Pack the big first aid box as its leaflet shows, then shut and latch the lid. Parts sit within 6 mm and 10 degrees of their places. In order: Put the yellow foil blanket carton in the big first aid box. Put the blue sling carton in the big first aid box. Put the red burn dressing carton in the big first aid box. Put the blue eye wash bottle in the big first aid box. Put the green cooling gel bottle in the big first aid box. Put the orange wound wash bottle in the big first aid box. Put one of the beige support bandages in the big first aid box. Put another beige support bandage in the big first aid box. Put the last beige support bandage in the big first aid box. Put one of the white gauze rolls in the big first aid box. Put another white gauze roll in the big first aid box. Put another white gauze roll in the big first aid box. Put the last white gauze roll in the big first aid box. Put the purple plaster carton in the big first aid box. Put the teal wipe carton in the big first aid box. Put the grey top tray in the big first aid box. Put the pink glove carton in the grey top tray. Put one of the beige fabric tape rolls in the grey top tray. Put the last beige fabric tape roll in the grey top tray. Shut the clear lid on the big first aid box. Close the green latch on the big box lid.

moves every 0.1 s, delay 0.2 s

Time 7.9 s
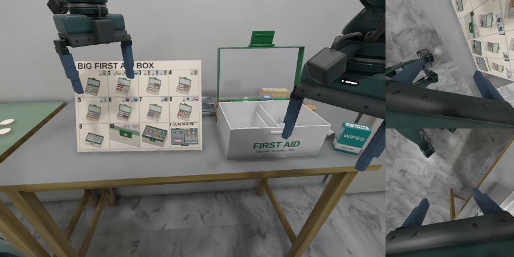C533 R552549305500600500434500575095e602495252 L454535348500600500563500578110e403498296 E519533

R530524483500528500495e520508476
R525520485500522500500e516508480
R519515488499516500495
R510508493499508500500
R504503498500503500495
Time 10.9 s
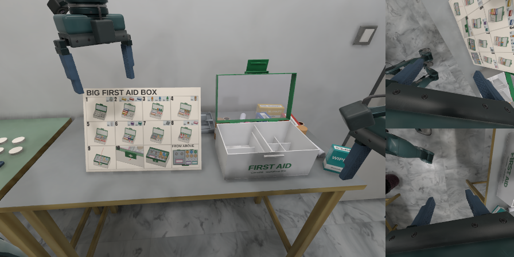C533 R568562296500600500481500598067e615500237 L454535348500600500563500578110e403498296 E519533

B504495507
B507492512
B509488516
B512485521
B514481526
B517479530
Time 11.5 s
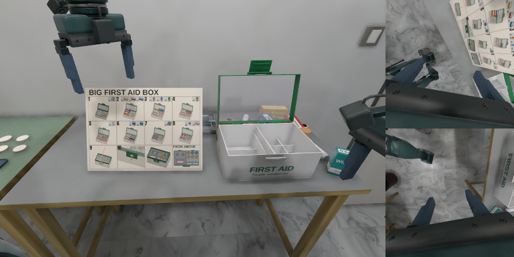C533 R568562296500600500481500598067e615500237 L454535348501600500563500578110e403498296 E519533

B519476534
B522473538
B524471541
B526469545
B527467547
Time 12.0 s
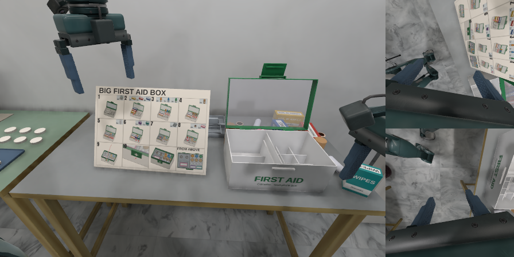C533 R568562296500600500481500598067e615500237 L454535348501600500563500578110e403498296 E519533

B529465550
B530463552
B531462554
B532462555
B533462556
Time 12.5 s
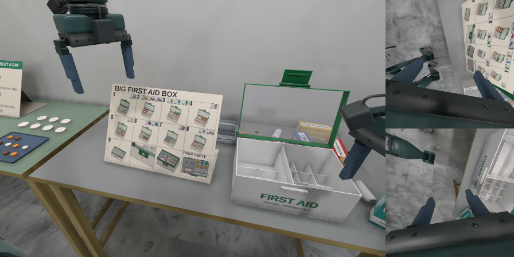C533 R568562296500600500481500598067e615500237 L454535348501600500563500578110e403498296 E519533

B533462556
B533461556
L500500500 B532461555
B531462554
B530464553
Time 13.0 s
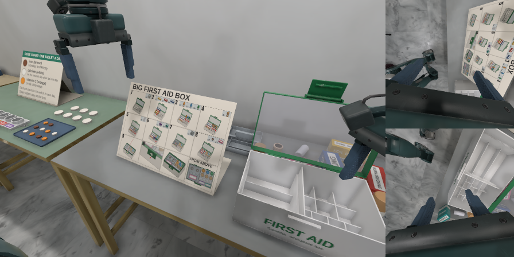C533 R568562296500600500481500598067e614500237 L454535348501600500563500578110e403498296 E519533

B529465551
B528466549
B527467546
B525470543
B523472540
